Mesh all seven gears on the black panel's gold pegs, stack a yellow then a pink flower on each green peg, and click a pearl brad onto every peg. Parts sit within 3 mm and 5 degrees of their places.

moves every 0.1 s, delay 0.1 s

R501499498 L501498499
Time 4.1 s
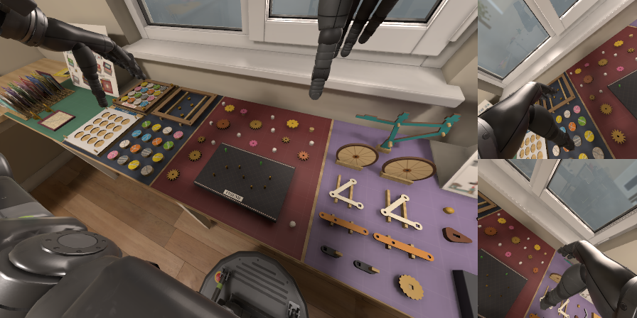C555 R523527310500600500540500592096t515488623i521606624m504606625r487607622l472604602e583493250 L423544340500600500460500408096t515512623i521394624m504394625r487393622l472396602e369549284

R500496498e499502504 L500495498
R500488497501500500500e499502508 L500488497501500500500e499491498
R499479496e498499510 L500479496e498481494
R499472496e497494509 L500471496e495468490
R500468497e494491508 L500467497e493457485
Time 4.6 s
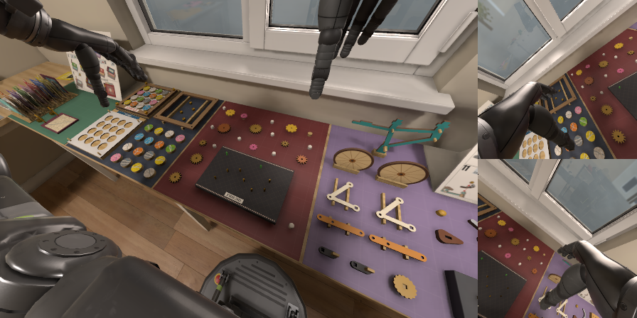C553 R524527313500600501540499591096t515488623i521606624m504606625r487607622l472604602e584500256 L425544343500600501460501409096t515512623i521394624m504394625r487393622l472396602e370548285

R501471498e494490506 L500470499e493456484
R501475499e495489504 L501474500e494460485
R501478500e495488503 L502477501e495462487
R501479501e495489503 L502478501e496463488
R502479501e495492505 L501478500e496462486
